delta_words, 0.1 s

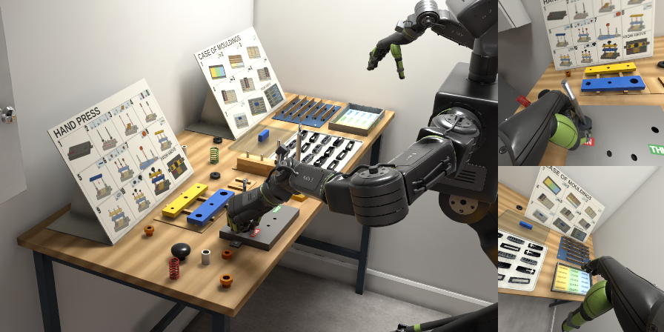R 439 596 1943, -1 100 0, -69 0 73, 96, tips 15 -12 123, 21 106 124, 4 106 125, -13 107 122, -28 104 102. L 6 792 1324, 1 93 38, 100 -1 0, 12, tips 16 -28 124, 15 -66 125, 7 -43 74, -10 -40 66, -21 -39 59. Base. Camera 828, 1 43 90, 100 -2 0

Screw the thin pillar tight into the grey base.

R right 0 L right 0 tipaway 1 cw 15 close 12t501478493i504524492m500500497r500500497l501500497
